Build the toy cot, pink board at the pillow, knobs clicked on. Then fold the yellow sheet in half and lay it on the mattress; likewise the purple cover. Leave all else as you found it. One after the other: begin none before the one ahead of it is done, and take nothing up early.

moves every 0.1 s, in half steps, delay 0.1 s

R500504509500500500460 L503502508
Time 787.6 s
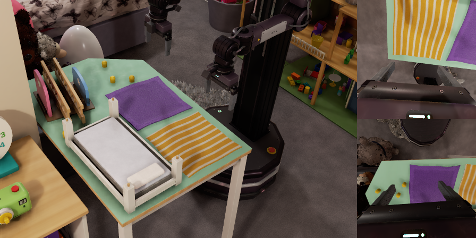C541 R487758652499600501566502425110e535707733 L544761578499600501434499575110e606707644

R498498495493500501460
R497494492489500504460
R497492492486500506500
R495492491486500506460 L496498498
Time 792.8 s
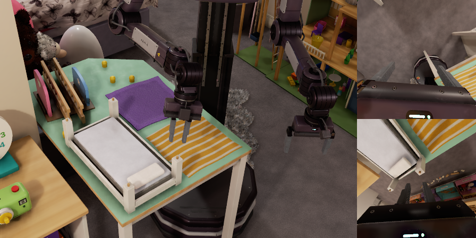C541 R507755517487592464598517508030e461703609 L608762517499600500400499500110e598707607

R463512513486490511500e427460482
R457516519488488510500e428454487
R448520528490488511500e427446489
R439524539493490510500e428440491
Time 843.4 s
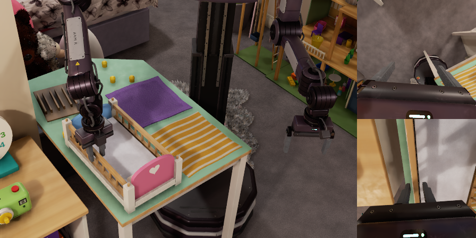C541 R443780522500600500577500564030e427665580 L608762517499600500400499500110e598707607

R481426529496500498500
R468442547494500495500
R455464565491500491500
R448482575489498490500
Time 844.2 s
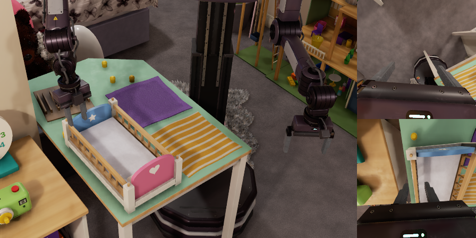C541 R424762547510599488577500564040e411640606 L608762517499600500400499500110e598707607

R450496569490500493500
R457498559490500493500
R465502548492500494500
R475510537496500496500
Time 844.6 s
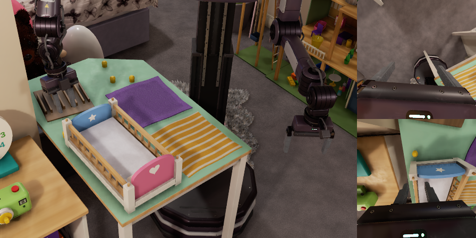C541 R413761561516597481577500564040e411629613 L608762517499600500400499500110e598707607

R481530531496500498500
R482550527496500498500
R489560517496500498500
R497562510
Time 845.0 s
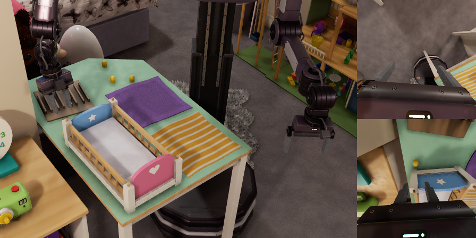C541 R408769567519596478576500564040e411632612 L608762517499600500400499500110e598707607

R500560504
R503556504
R504546502
R502536501
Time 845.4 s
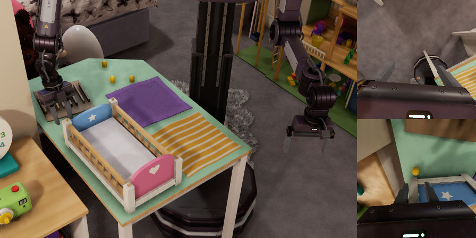C541 R408783567519595477576500564040e412644608 L608762517499600500400499500110e598707607

R501520503e505522485
hold
R500498500
hold
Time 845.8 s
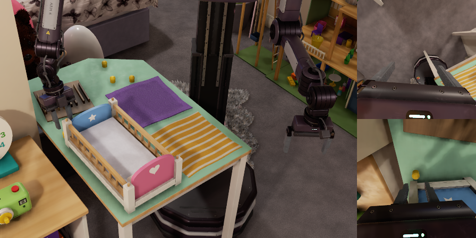C541 R408787567519596477576500564040e413649606 L608762517499600500400499500110e598707607

R502500501
R502510501
R502524501
R502540501
R501548503
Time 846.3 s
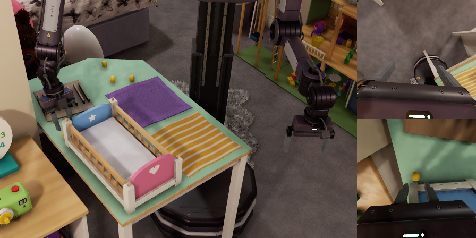C541 R408790567519596477577500564040e414652605 L608762517499600500400499500110e598707607

R501540503
R501526503
R503514504
hold
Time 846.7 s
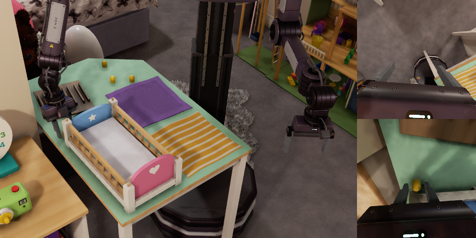C541 R408799567519596477576500564040e417661603 L608762517499600500400499500110e598707607

hold
R500496500500500500460
hold
hold
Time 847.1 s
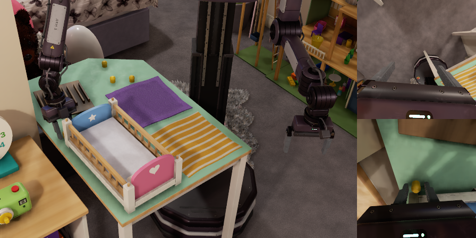C541 R408799567519596478577500564040e417661602 L608762517499600500400499500110e598707607

hold
hold
hold
hold
hold
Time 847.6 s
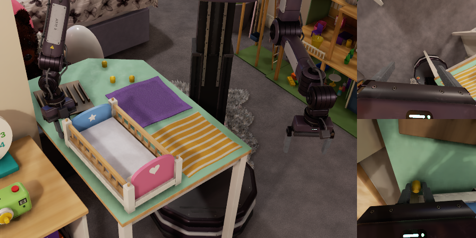C541 R408799567519596478577500564023e417661602 L608762517499600500400499500110e598707607

hold
hold
R502480501
R502458501
R501432503
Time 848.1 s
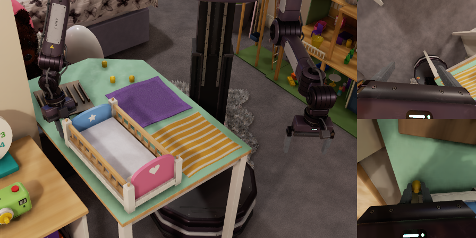C541 R408799567519596478576500564021e417660603 L608762517499600500400499500110e598707607

R503414504
R503404504
R503402499
R504412496
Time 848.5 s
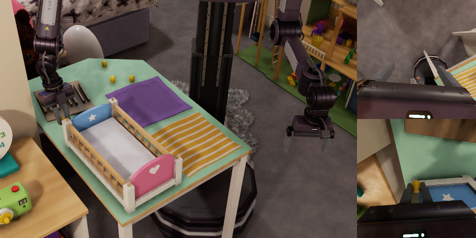C541 R408783567519596477577500564021e412643608 L608762517499600500400499500110e598707607

R508428488
R516456472
R523480458
R526496457
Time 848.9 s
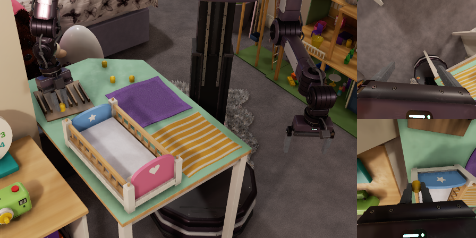C541 R409766565519596477577500564021e411631613 L608762517499600500400499500110e598707607

R519504465
R512504481
hold
hold
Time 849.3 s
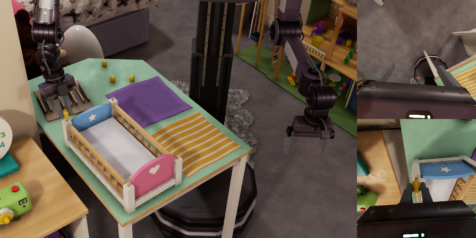C541 R413765556519596478577500564021e411634611 L608762517499600500400499500110e598707607

hold
R503504504
R503512504
R504514502
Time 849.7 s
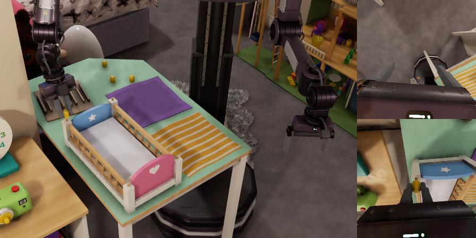C541 R413766557519596478577500564021e411634611 L608762517499600500400499500110e598707607

R502510501
R501510503
R503510504
R504506502
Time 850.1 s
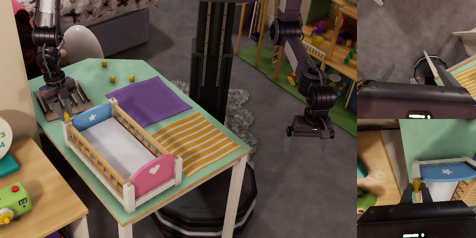C541 R413769557519596478577500564021e411636610 L608762517499600500400499500110e598707607

hold
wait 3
R503498504500500500510
R503498504500500500509
hold
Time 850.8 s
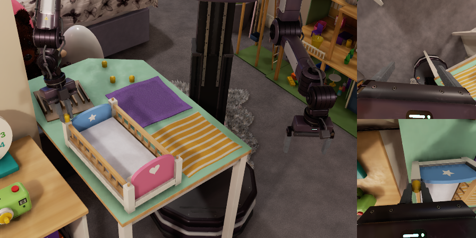C541 R414770557519596478577500564021e411637609 L608762517499600500400499500110e598707607

hold
R500496500
R500488500501500503500
R499478502506500505500
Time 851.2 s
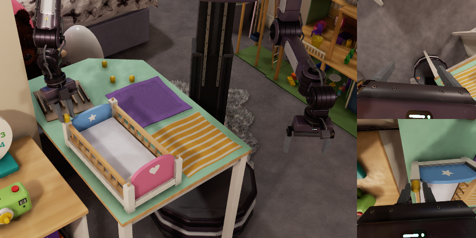C541 R414770557519596478577500564030e411637609 L608762517499600500400499500110e598707607

R501472503511500510500
R501468503516500512470
R500476504517500515500
R500488504517500515500
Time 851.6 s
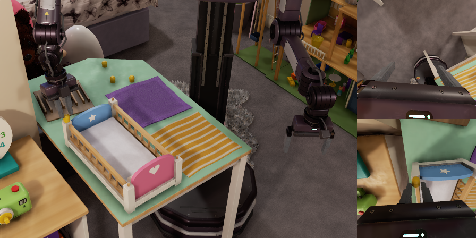C541 R413765557513598485577500564016e411634610 L608762517499600500400499500110e598707607

R503498504517500515500
R501500503518502513500
R501500503512500508500
R501502503503500504500
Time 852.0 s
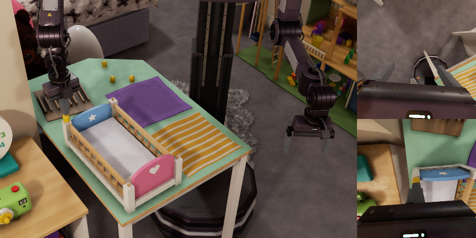C541 R413763557503600497577500564000e411637608 L608762517499600500400499500110e598707607

R503512504
R503522504
R501522503
R501528503
